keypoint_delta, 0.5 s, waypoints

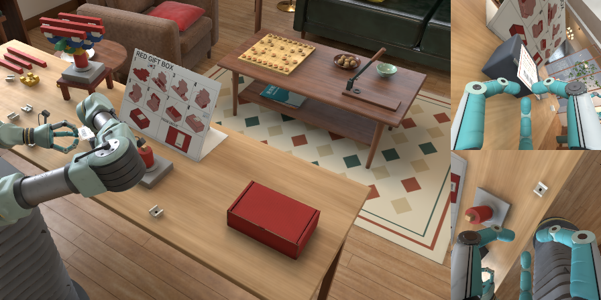R -309 885 910, 10 99 14, -59 17 -79, 39, tips 0 -28 133, 24 13 133, -24 14 132. L -539 998 1190, 96 17 21, 17 -99 4, 21, tips 0 19 132, 16 -9 132, -16 -9 133. Base. Camera 1806, 0 67 74, 100 0 0

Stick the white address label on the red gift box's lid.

R500500499502499505497500498t500500500i500500500m500500500 L516501504501495501499504500i500500500m500500500 B500500500
